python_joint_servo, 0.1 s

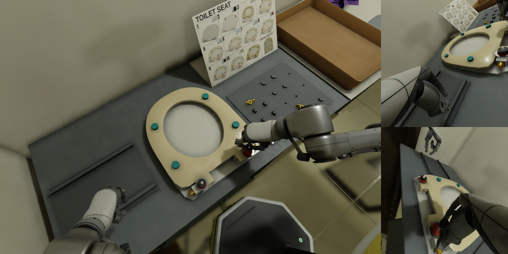R joints 7 33 -57 131 8 -70 26, 396 -59 68, 1 2 -100, 72 70 2, 11, tips 17 31 121, 18 69 123, 7 49 68, -11 47 60. L joints -8 63 -17 126 48 -50 8, 463 384 105, 0 0 -100, -87 50 0, 5, tips 16 -35 135, 17 -65 135, 7 -47 81, -11 -43 71. Torso joints 844. Base. Camera 295 226 711, 40 -22 -89, -56 -83 -4
right.servo_j([0.129, 0.575, -0.995, 2.288, 0.146, -1.215, 0.450])
right.gripper.move(0.011)
right.move_thumb(0.017, 0.031, 0.121)
right.move_index(0.018, 0.069, 0.123)
right.move_middle(0.007, 0.049, 0.068)
right.move_ring(-0.011, 0.047, 0.060)
left.servo_j([-0.141, 1.094, -0.302, 2.193, 0.844, -0.878, 0.148])
left.gripper.move(0.005)
left.move_thumb(0.016, -0.035, 0.135)
left.move_index(0.017, -0.065, 0.135)
left.move_middle(0.007, -0.047, 0.081)
left.move_ring(-0.011, -0.043, 0.071)
torso.move(0.844)
base.move(0.000, 0.000, 0.000)

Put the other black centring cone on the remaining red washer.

right.servo_j([0.124, 0.575, -0.996, 2.275, 0.142, -1.201, 0.447])
right.gripper.move(0.000)
right.move_thumb(0.017, 0.040, 0.120)
right.move_index(0.020, 0.061, 0.120)
right.move_middle(0.007, 0.048, 0.068)
right.move_ring(-0.011, 0.046, 0.060)
left.servo_j([-0.140, 1.094, -0.302, 2.192, 0.845, -0.877, 0.147])
left.move_index(0.017, -0.066, 0.135)
left.move_ring(-0.011, -0.043, 0.072)
